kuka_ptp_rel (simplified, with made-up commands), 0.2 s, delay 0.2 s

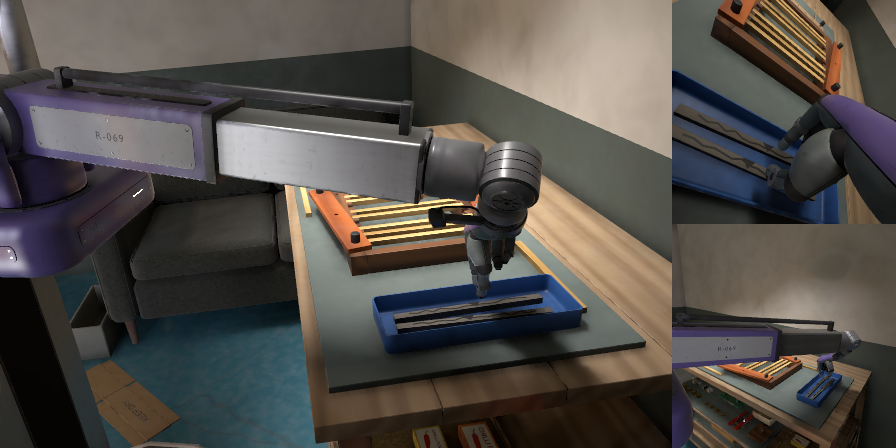R joints 9 84 244 33 -92 -105, 741 -13 83, 2 -5 -100, -8 100 -5, 7, tips 15 29 122, 15 66 122, 7 36 86, -8 31 78, -18 32 70. Torso joints 686. Base. Camera 663 -749 521, -16 90 -41, 99 14 -7

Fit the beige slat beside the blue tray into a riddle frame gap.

PTP_REL {A1 -1.44, A2 0.81, A3 -4.0, A4 -0.07, A5 4.93, A6 8.38}
